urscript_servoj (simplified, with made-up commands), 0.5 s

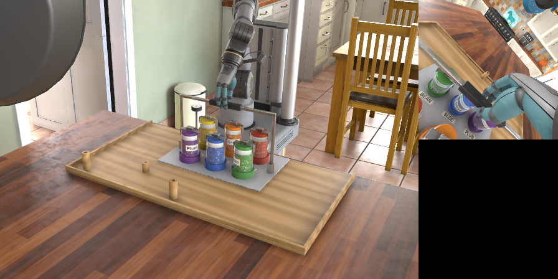R joints -16 -19 10 118 -17 48 35, 395 135 200, 0 0 -100, 100 -2 0, 12, tips 13 27 104, 21 51 105, 6 52 105. Torso joints 534. Base. Camera 1576 774 705, -78 -46 -42, -51 86 2
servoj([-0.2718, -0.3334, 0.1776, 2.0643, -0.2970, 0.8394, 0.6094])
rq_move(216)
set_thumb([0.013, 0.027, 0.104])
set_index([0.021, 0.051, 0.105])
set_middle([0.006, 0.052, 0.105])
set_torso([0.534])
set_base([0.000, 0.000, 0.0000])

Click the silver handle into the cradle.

servoj([-0.2675, -0.3483, 0.1772, 2.0794, -0.2999, 0.8288, 0.6199])
rq_move(255)
set_thumb([0.015, 0.043, 0.099])
set_index([0.019, 0.043, 0.103])
set_middle([0.005, 0.045, 0.102])
